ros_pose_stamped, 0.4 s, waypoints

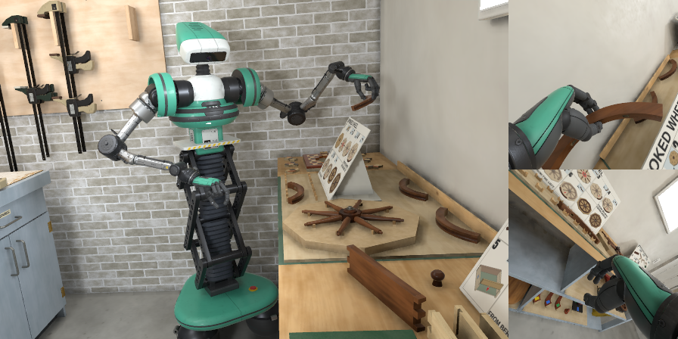R 369 -102 854, 36 20 -91, 58 71 39, 26, tips 15 26 124, 24 67 125, 6 67 125, -10 40 66, -21 39 60. L 433 602 1206, 38 7 -92, -81 -46 -37, 18, tips 16 -30 124, 24 -63 125, 6 -63 125, -10 -43 56, -22 -41 51. Base. Camera 1798 -633 1344, -88 42 -23, 45 89 -7
right_pose: {position: {x: 0.3687, y: -0.1024, z: 0.8539}, orientation: {x: 0.342, y: 0.915, z: 0.160, w: 0.139}}
right_gripper: {position: 0.0262}
right_thumb: {thumb_x: 0.0147, thumb_y: 0.0261, thumb_z: 0.1241}
right_index: {index_x: 0.0237, index_y: 0.0673, index_z: 0.1253}
right_middle: {middle_x: 0.0064, middle_y: 0.0674, middle_z: 0.1249}
right_ring: {ring_x: -0.0100, ring_y: 0.0402, ring_z: 0.0665}
right_little: {little_x: -0.0214, little_y: 0.0391, little_z: 0.0599}
left_pose: {position: {x: 0.4329, y: 0.6024, z: 1.2062}, orientation: {x: -0.841, y: 0.503, z: -0.150, w: 0.130}}
left_gripper: {position: 0.0179}
left_thumb: {thumb_x: 0.0157, thumb_y: -0.0301, thumb_z: 0.1245}
left_index: {index_x: 0.0236, index_y: -0.0633, index_z: 0.1254}
left_middle: {middle_x: 0.0061, middle_y: -0.0627, middle_z: 0.1253}
left_ring: {ring_x: -0.0097, ring_y: -0.0430, ring_z: 0.0558}
left_little: {little_x: -0.0219, little_y: -0.0414, little_z: 0.0508}
base: {forward: 0.0000, left: 0.0000, turn_left: 0.000}

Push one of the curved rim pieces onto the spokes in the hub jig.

right_pose: {position: {x: 0.3685, y: -0.1026, z: 0.8537}, orientation: {x: 0.342, y: 0.915, z: 0.160, w: 0.139}}
right_gripper: {position: 0.0261}
right_thumb: {thumb_x: 0.0146, thumb_y: 0.0266, thumb_z: 0.1242}
right_index: {index_x: 0.0237, index_y: 0.0675, index_z: 0.1251}
right_middle: {middle_x: 0.0065, middle_y: 0.0675, middle_z: 0.1249}
right_ring: {ring_x: -0.0101, ring_y: 0.0405, ring_z: 0.0658}
right_little: {little_x: -0.0209, little_y: 0.0391, little_z: 0.0597}
left_pose: {position: {x: 0.4021, y: 0.5451, z: 1.2142}, orientation: {x: -0.796, y: 0.575, z: -0.107, w: 0.156}}
left_gripper: {position: 0.0030}
left_thumb: {thumb_x: 0.0178, thumb_y: -0.0480, thumb_z: 0.1185}
left_index: {index_x: 0.0226, index_y: -0.0540, index_z: 0.1227}
left_middle: {middle_x: 0.0062, middle_y: -0.0546, middle_z: 0.1216}
left_ring: {ring_x: -0.0098, ring_y: -0.0432, ring_z: 0.0557}
left_little: {little_x: -0.0215, little_y: -0.0414, little_z: 0.0508}
base: {forward: 0.0011, left: -0.0011, turn_left: 0.000}
